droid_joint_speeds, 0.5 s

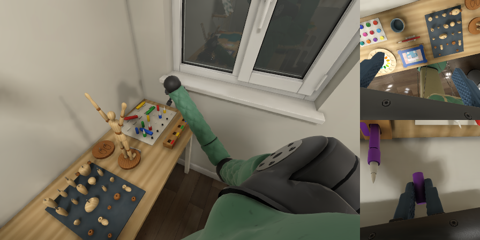R joints 19 22 3 110 -6 -98 -141, 781 -517 962, 46 -48 -75, 72 70 0, 16. L joints 144 61 -114 120 123 -99 56, 562 310 1411, 0 0 -100, 0 -100 0, 110. Torso joints 749. Base. Head -37 43. Camera 127 -48 1512, 58 -43 -69, -60 -80 0

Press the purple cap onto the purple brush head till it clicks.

[-0.03, 0.02, 0.04, 0.04, 0.02, -0.02, 0.00, 1.00, 0.00, 0.00, 0.00, 0.00, 0.00, 0.00, 0.00, 0.00, 0.000, 0.000, 0.000, 0.000, 0.00, 0.00]
